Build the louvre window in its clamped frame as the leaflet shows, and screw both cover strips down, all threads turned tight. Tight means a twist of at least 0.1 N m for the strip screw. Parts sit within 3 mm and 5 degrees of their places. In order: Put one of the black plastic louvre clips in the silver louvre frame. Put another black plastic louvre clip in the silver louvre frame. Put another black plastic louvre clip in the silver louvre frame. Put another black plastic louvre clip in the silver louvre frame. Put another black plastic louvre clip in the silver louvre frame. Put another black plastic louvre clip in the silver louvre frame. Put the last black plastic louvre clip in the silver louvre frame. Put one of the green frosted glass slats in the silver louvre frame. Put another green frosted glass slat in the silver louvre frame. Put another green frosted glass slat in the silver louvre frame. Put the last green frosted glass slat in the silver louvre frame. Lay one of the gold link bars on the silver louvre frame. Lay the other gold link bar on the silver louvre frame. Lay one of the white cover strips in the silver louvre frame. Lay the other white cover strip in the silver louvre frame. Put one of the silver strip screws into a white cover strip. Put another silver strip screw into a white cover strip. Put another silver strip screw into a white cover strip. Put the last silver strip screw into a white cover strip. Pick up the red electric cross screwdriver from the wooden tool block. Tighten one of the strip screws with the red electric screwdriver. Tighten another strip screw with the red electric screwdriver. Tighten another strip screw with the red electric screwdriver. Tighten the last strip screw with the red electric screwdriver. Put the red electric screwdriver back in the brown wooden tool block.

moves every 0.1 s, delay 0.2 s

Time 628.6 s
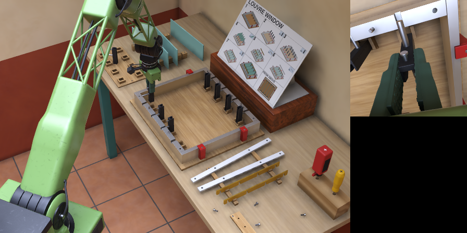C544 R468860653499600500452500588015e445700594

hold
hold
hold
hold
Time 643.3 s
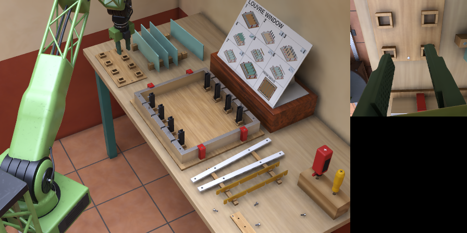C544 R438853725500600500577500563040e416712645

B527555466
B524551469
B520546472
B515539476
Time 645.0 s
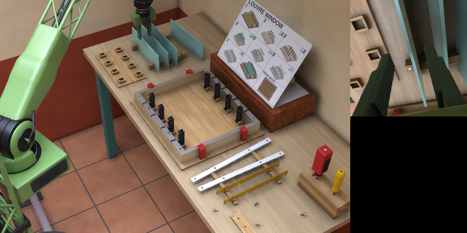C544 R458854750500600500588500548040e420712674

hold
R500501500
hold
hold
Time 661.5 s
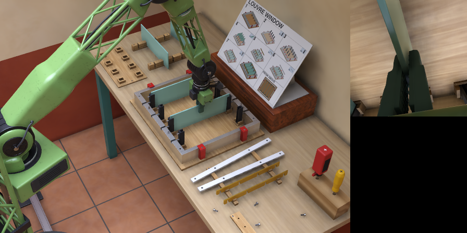C544 R519868632500600500547500412005e477699609

hold
R500497500
R500484500
R500469502500499500518
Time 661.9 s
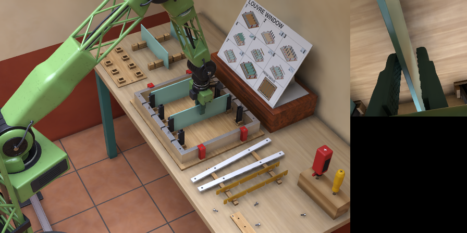C544 R519868632500600500547500412022e477699609

R498460512500495500500
R498460527500491500500
R496475547500485500500
R495492561500480500500
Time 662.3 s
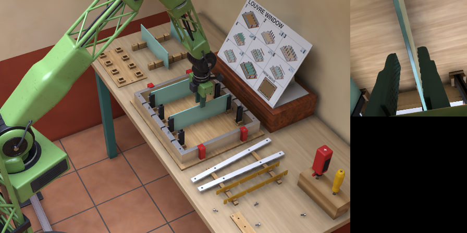C544 R519854636500600500552500414035e468689608

R495502568499477500500
R494501567500477500500
R494499567501477500500
R495501567500477500500
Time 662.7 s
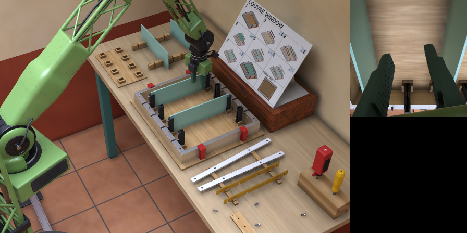C544 R517850662500600499575499434040e462694624

R495501568500477500500
R494501567501477500500
R495500567501477500500
R495501567501478500500
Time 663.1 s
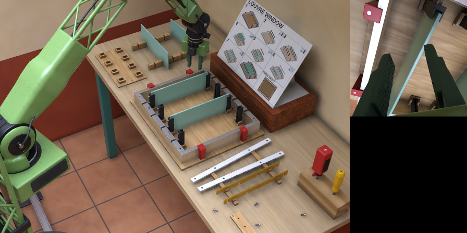C544 R515850688500600499592499460040e458701636

R495501567501478500500
R495500567500477500500
R494500567500477500500
R495501567501477500500
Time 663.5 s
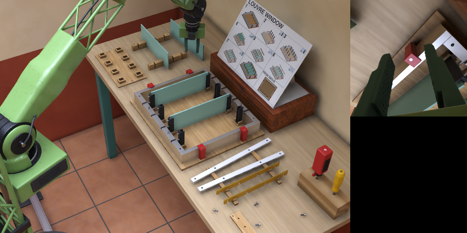C544 R513850721500600499600500498040e453717655

R495501567501477500500
R495502567501478500500
R495505560501480500500
R496509552501483500500
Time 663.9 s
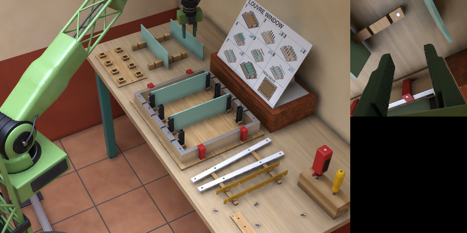C544 R510850751500600499594501533040e449737670

R498516538501487500500
R499524522501493500500
R501520508501498499500
R501509502
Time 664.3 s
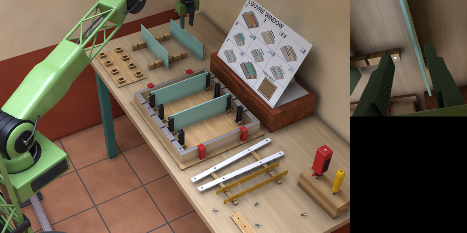C544 R509855771499600499584501554040e448759680

R500501500501500500500
hold
R501501500500500500482
R501506500
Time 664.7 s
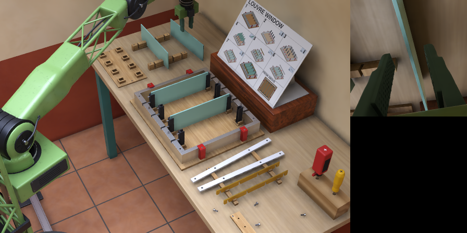C544 R509859772500600500583500555040e448761680

R501515500
R500521500
R500523500
R500521500
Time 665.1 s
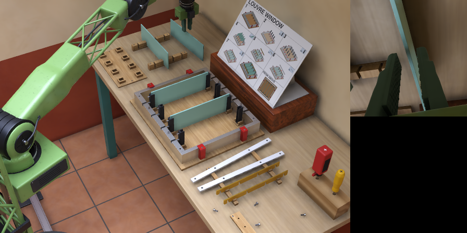C544 R509863772500600500583500555022e449764681

R500520500500500500478
R500514500
hold
hold
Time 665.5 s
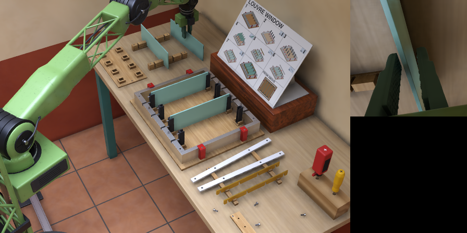C544 R509872772500600500583500555017e449770682

hold
R500493500
R500482500
R500481500
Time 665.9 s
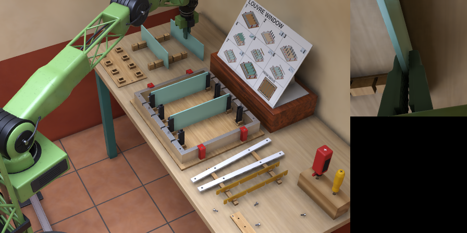C544 R509873772500600500583500555005e449769682

R500489500
R500498500
hold
hold
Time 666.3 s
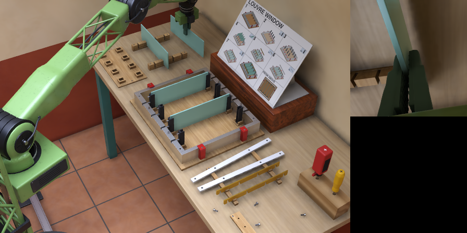C544 R509867772500600500583500555005e449766681

hold
R500500500
hold
R500500500
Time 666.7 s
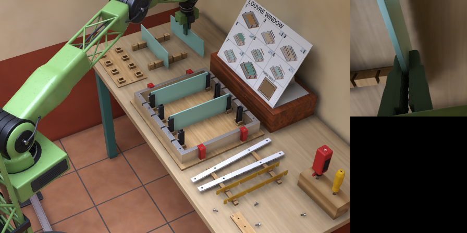C544 R509867772500600500583500555005e449766681

hold
hold
R500496500
R500482500
R500466500
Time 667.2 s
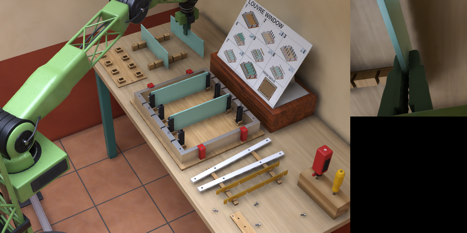C544 R509867772500600500583500555005e449766681

R500450497500501500500
R500444492500503500500
R500456477500509500500
R500473463500515500500
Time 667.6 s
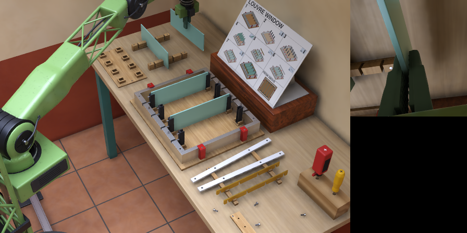C544 R509851772500600500584500554005e447753678

R501484453500518500500
R500490444500521501500
R500496437500524501500
R501498433499525500500
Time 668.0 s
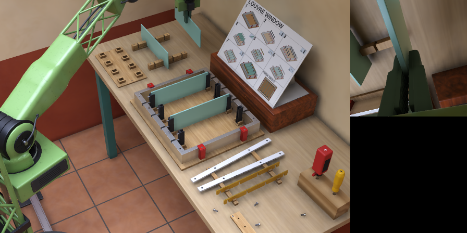C544 R509841755500600501594499533005e448727666

R501498433499526500500
R501498433499526501500
R501498432499526501500
R501498432499526500500
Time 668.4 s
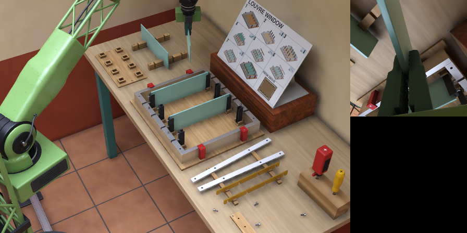C544 R509840725500600501600500494005e450707651

R501498432499526500500
R501499432499527501500
R501499432500527501500
R501498433500526500500
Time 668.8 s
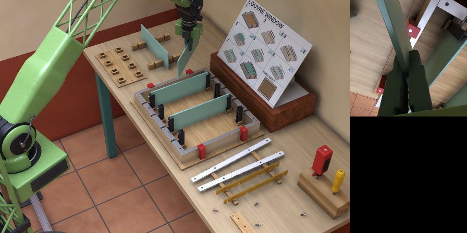C544 R509840695500600501589500455005e452694635

R501499433499525500500
R501499435499525501500
R501501443499522501500
R500510461499515500500
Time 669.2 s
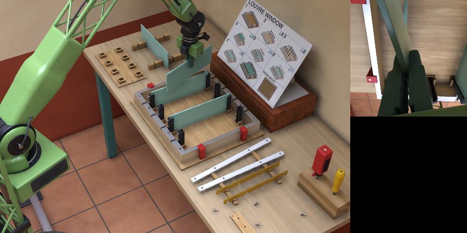C544 R509841666500600501564500423005e455684619

R500516481499508500500
R500510493
R501502499500500500500
hold
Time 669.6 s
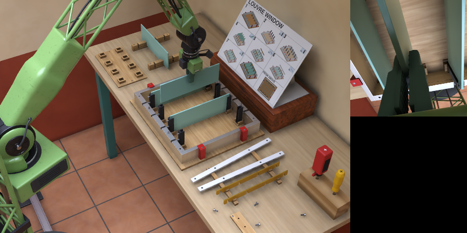C544 R509845651500600500547500412005e459684615

hold
R500499500
hold
R500498500
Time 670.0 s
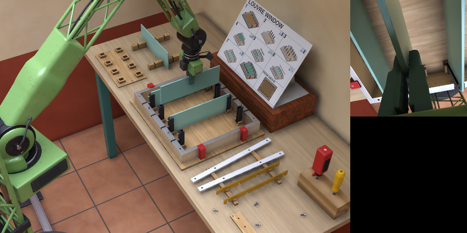C544 R509845651500600500548500412005e459684615

hold
hold
hold
R499503500
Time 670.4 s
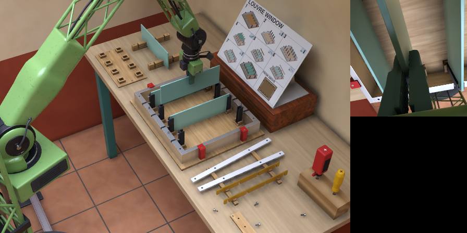C544 R509845651500600500548500412005e459684615

R499507500500500499500
R499509500
R499508499
R500504499
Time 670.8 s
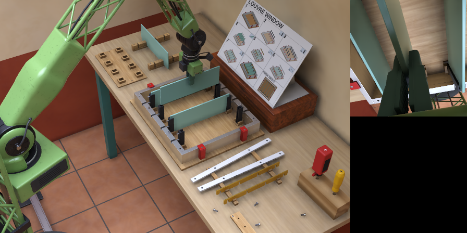C544 R509847651501600500548500412005e460686616

hold
hold
R500513500
R500528500
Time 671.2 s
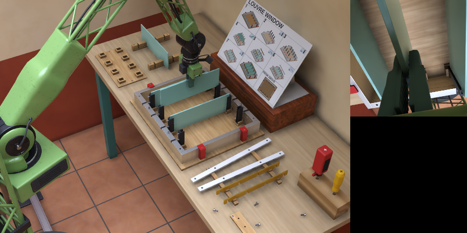C544 R509849651501600500548500412005e461687616

R500535501
R499533500
R500526500
R501518500
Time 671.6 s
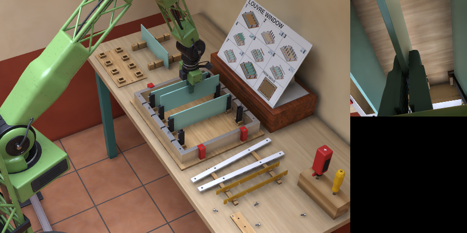C544 R509861651501600500548500412005e467696621

R499508499
hold
hold
R501500500500500500516
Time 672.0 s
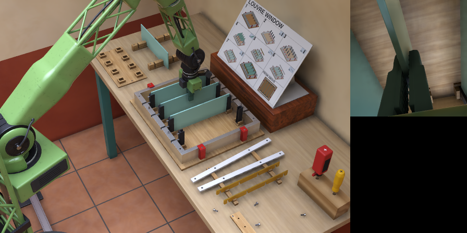C544 R509868651500600500548500412005e469700622

hold
R500500500
hold
R500497500
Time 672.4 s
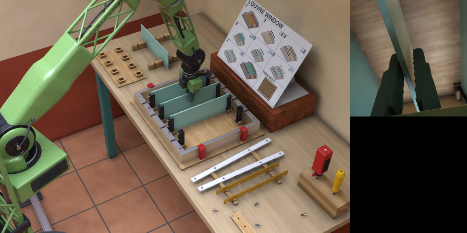C544 R509868651500600500548500412022e469700622

R500484500
R499469502500500500518
R495460512500495500500
R490461526500489500500
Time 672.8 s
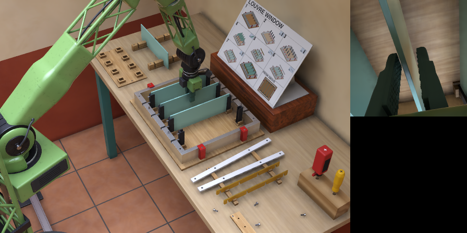C544 R509863651500600500548500412022e466695620

R483475543500482500500
R478491557500476500500
R476501563499473500500
R476501563500473500500
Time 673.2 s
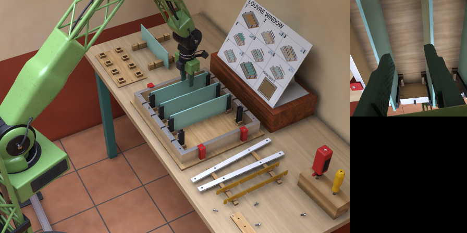C544 R504850665501600500565500424040e455690627

R476499563501473500500
R476501563500473500500
R475501563500473500500
R475500563501473501500
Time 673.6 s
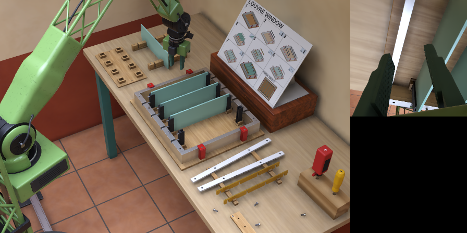C544 R495850690501600500588499452040e448693639

R475500563501473501500
R476501563500473500500
R476500563500473500500
R476500562501474500500
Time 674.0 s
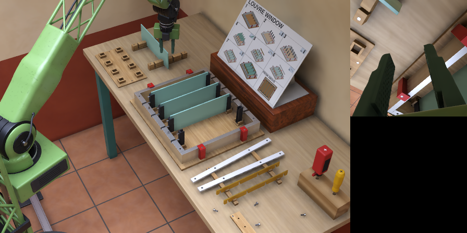C544 R482850721500600500600500497040e436704658

R476502561501474500500
R478505556501476500500
R485514539501484500500
R493520520501492500500
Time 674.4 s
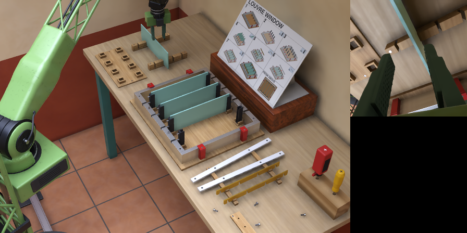C544 R472850748500600499593500537040e428716672

R498515506501497500500
hold
R500499500
hold
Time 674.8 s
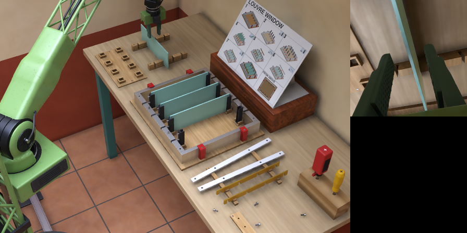C544 R469857756500600500588500548040e427721676

hold
hold
R500509500500500500482
R501519500
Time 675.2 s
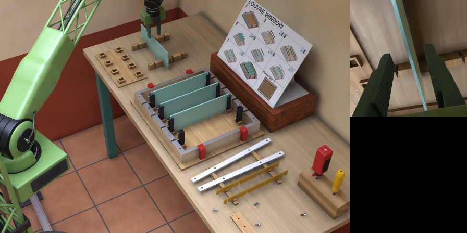C544 R469857756500600500588500548040e427721676

R501524500
R500521499
R499520500
R500518500500500500478
